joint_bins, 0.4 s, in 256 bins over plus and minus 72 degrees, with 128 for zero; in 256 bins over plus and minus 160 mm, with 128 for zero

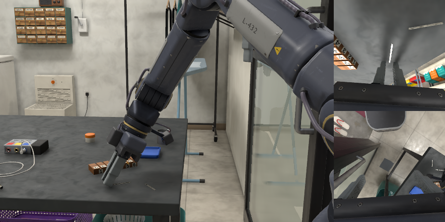R joints -37 33 1 76 -16 84 41, 446 11 297, 0 0 -100, 0 100 0, 110. L joints -7 57 -22 79 -46 45 107, 584 353 18, 10 49 -87, -98 20 0, 16. Torso joints 502. Camera -185 641 361, 84 -49 -22, -50 -87 0

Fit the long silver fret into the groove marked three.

128 128 128 128 128 128 128 255 128 128 128 128 128 128 128 36 128
